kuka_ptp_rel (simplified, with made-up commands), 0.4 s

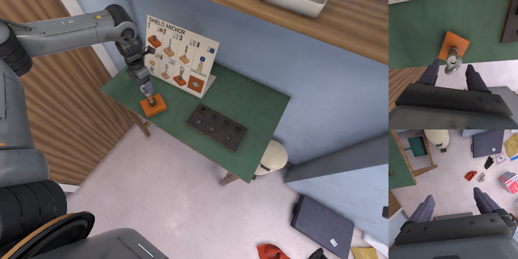R joints -26 130 18 106 -65 30 -53, 448 -437 333, 1 1 -100, 1 -100 -1, 94. L joints 109 61 -124 84 -73 11 -84, 495 490 185, 0 0 -100, -26 -96 0, 64. Torso joints 559. Base. Head 33 66. Camera 210 33 769, 34 22 -91, 54 -84 0

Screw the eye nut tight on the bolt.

L: PTP_REL {A1 -2.75, A2 0.85, A3 4.48, A4 -0.39, A5 -1.90, A6 -1.61, A7 46.74}
